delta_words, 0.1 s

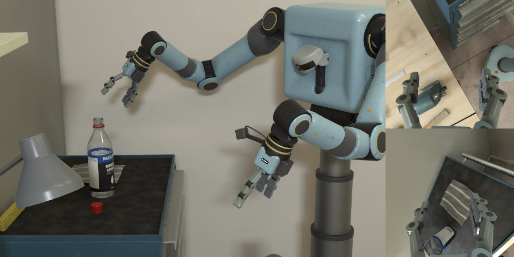R -273 485 2115, -61 79 7, 73 52 45, 75. L 124 578 1416, -39 90 17, 56 9 83, 104. Camera 732, -1 27 96, 100 2 0

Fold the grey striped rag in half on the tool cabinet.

R left 8 down 36 near 12 tipnear 4 cw 8 tipright 4 close 3 L right 0 tipaway 0
